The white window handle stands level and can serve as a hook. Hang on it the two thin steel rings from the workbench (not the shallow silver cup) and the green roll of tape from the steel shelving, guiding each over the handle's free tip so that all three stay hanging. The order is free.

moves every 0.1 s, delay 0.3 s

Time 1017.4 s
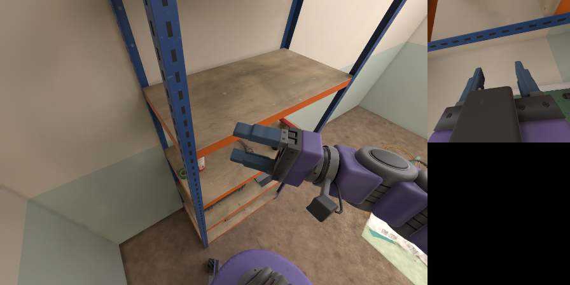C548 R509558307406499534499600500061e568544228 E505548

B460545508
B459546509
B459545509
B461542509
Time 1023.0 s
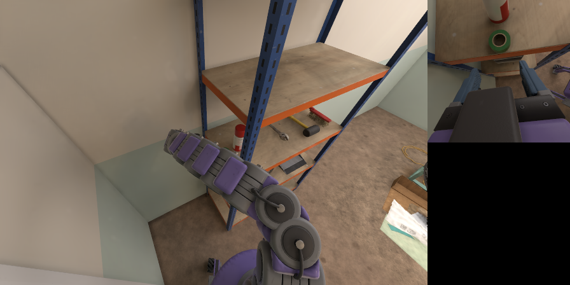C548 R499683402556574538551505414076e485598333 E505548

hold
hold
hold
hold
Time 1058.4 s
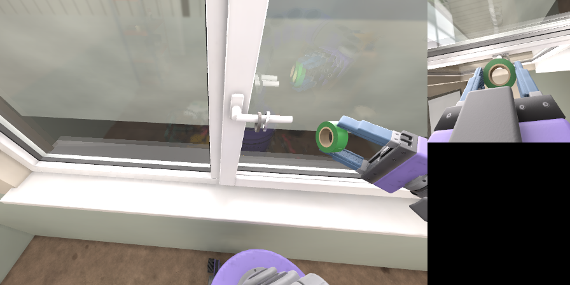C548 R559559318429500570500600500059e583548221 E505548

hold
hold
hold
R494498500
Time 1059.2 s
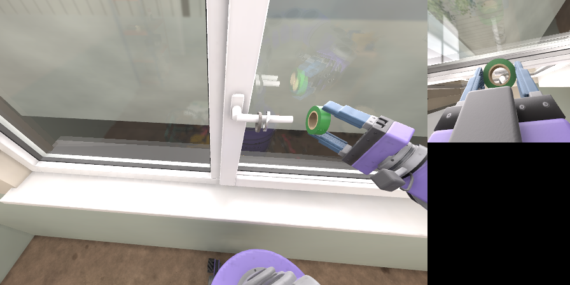C548 R557559326435500576500600500059e581547223 E505548

R478498500501500499500e485495500
R479499500e483492502
R479500501e485495501
R479501501
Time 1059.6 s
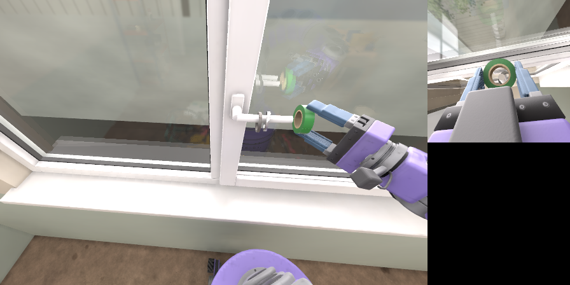C548 R548559326435500576500600500059e575547222 E505548

R481503500
R484503498499499500500e483490504
R491501499e477478510
R496500501500500500500e484484510
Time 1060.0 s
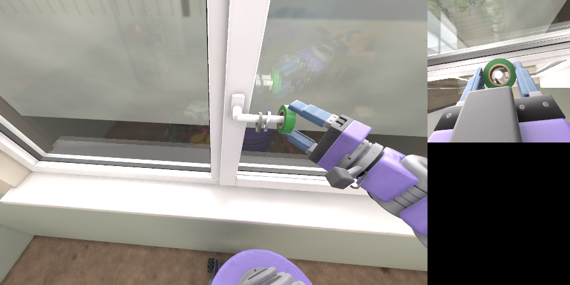C548 R540559327435500576500600501059e571546222 E505548

Re496495504
hold
hold
hold
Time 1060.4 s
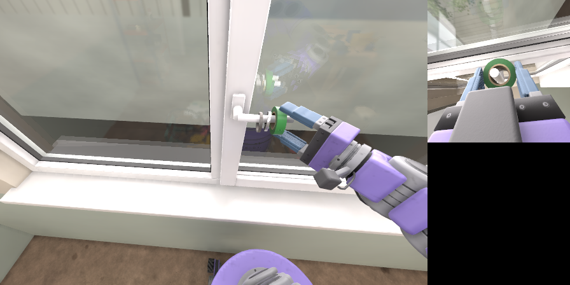C548 R537560327435500576500600500059e564541225 E505548

hold
R501499499
R502499499
hold
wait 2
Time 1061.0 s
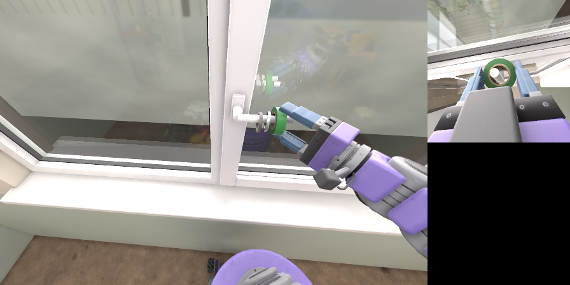C548 R537560327435500576500600500059e564541225 E505548

R500499499500500500519
hold
hold
hold
hold
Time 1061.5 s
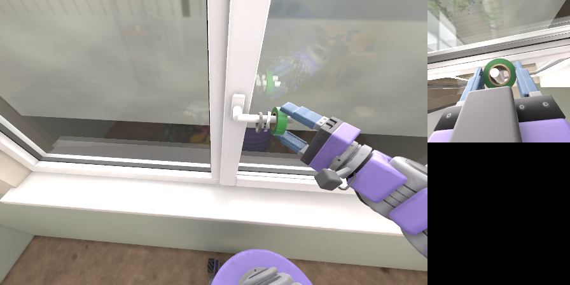C548 R538560327435500576500600500059e564541225 E505548

hold
R502499499
R509499494
R518499487
R527499479
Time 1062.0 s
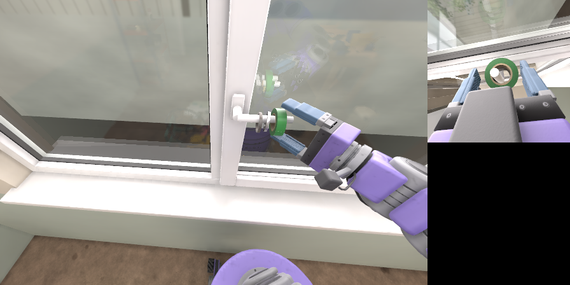C548 R538560327435500576500600500078e564541225 E505548

R531499473
R532499471
R531499471
R525499477
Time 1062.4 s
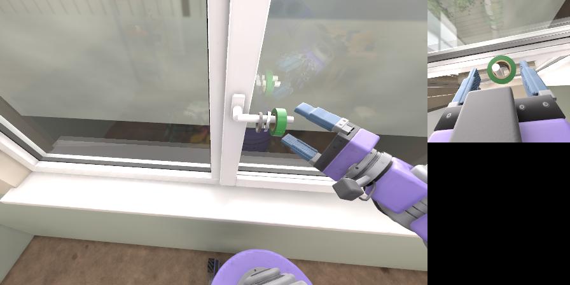C548 R547560320435500576500600500078e564540221 E505548

R518499483
R509499491
R502499497
hold
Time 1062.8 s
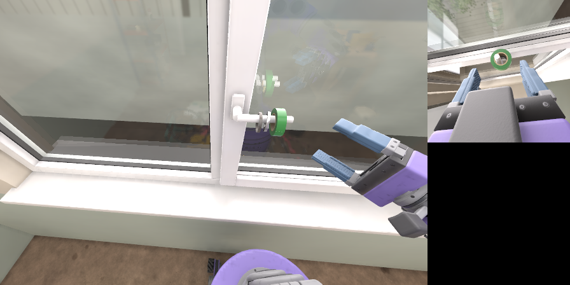C548 R558560309436500576500600500078e567540217 E505548

hold
hold
hold
R498499500
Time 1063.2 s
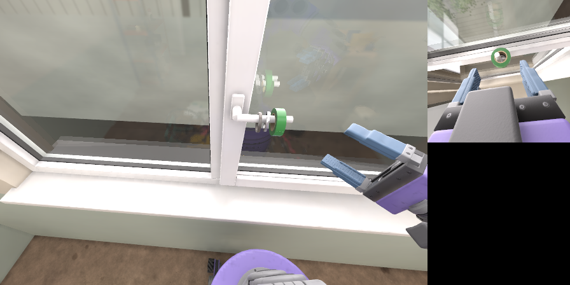C548 R560560308435500576500600500078e567540217 E505548

hold
hold
hold
hold
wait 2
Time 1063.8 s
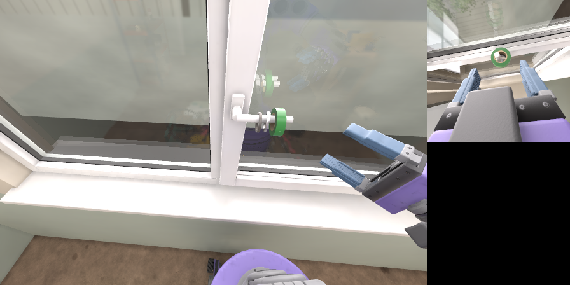C548 R559560308435500576500600500078e567540217 E505548

hold
hold
hold
hold
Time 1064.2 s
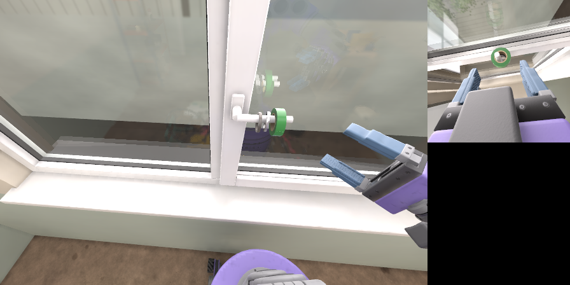C548 R559560308435500576500600500078e567540217 E505548

hold
hold
hold
hold
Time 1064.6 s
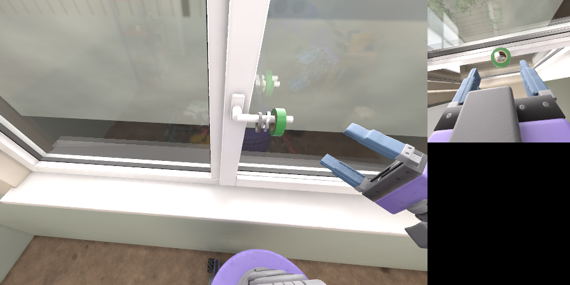C548 R559560308435500576500600500078e567540217 E505548

done
